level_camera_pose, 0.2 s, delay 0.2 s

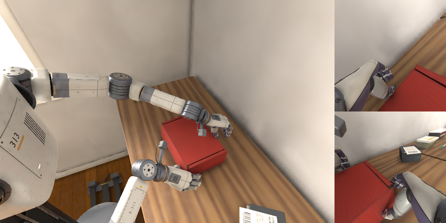R 54 693 354, 37 75 55, 83 1 -56, 73, tips 8 1 123, 21 90 126, 4 90 125, -12 90 122, -27 91 108. L 218 657 507, 24 97 2, -97 24 -8, 18, tips 15 -32 124, 21 -64 125, 4 -65 125, -12 -65 122, -28 -67 109. Camera 735, -4 69 72, 100 6 0
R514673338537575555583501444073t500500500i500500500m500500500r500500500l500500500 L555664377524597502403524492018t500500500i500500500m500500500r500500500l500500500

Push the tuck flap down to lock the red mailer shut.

R516673339539574555582500443056t514517502r500501500 L554665377524597502403524492029t502511501
